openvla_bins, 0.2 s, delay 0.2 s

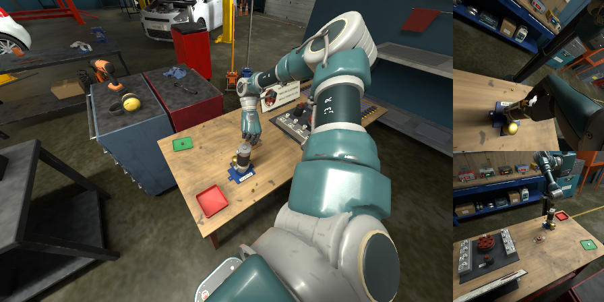R 113 -42 668, -1 65 76, 14 76 -64, 1, tips 15 36 125, 16 59 126, 7 45 63, -10 42 56, -22 42 51. Base. Head -38 50. Camera 1552, 0 -64 -77

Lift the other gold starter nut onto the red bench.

128 127 127 127 88 77 0 128 128 128 128 128 128 128 128 128 128 128 128 128 128 128 128 128 128 128 128
